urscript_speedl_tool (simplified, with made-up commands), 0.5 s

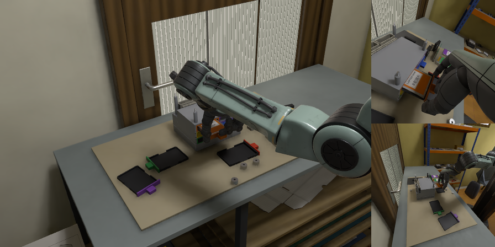R 68 552 831, -11 97 20, 86 0 51, 49, tips 16 7 148, 19 102 150, 7 49 131, -14 49 71. Base. Camera 654, -3 53 85, 100 6 0

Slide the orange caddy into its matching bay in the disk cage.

speedl(in_tool([-0.024, 0.000, 0.001, 0.00, 0.20, 0.01]), a=5)
rq_move(136)
set_thumb([0.002, 0.000, 0.000])
set_index([0.001, 0.003, 0.000])
set_middle([0.001, 0.011, -0.039])
set_ring([0.000, 0.000, 0.009])
set_base([0.000, 0.000, 0.000])
